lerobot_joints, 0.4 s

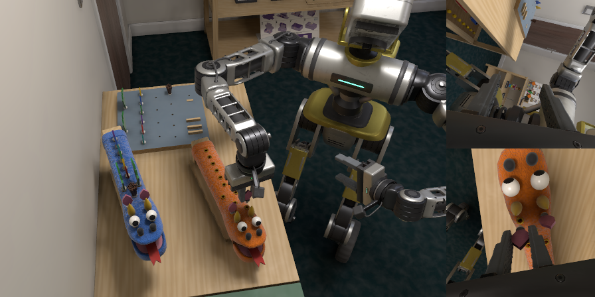R joints 99 26 -86 76 -84 100 1, 517 -133 198, -1 -1 -100, 75 -66 0, 22. L joints 68 53 -70 109 146 -68 13, 329 57 202, -44 -84 -31, -15 -27 95, 56. Torso joints 358. Base. Camera 1109 84 1107, -59 -29 -76, -44 90 1
{"right_j1.pos": 99.0, "right_j2.pos": 26.4, "right_j3.pos": -86.0, "right_j4.pos": 75.7, "right_j5.pos": -83.9, "right_j6.pos": 100.2, "right_j7.pos": 1.2, "right_grip.pos": 20, "left_j1.pos": 67.5, "left_j2.pos": 53.2, "left_j3.pos": -70.5, "left_j4.pos": 108.8, "left_j5.pos": 146.1, "left_j6.pos": -68.0, "left_j7.pos": 13.2, "left_grip.pos": 51, "t1.pos": 358.1, "forward.pos": 0.0, "left.pos": 0.0, "turn_left.pos": 0.0}

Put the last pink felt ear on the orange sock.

{"right_j1.pos": 97.6, "right_j2.pos": 27.3, "right_j3.pos": -86.4, "right_j4.pos": 77.5, "right_j5.pos": -84.9, "right_j6.pos": 98.4, "right_j7.pos": 1.8, "right_grip.pos": 0, "left_j1.pos": 67.5, "left_j2.pos": 53.2, "left_j3.pos": -70.5, "left_j4.pos": 108.8, "left_j5.pos": 146.1, "left_j6.pos": -68.0, "left_j7.pos": 13.3, "left_grip.pos": 51, "t1.pos": 358.0, "forward.pos": 0.0, "left.pos": 0.0, "turn_left.pos": 0.0}
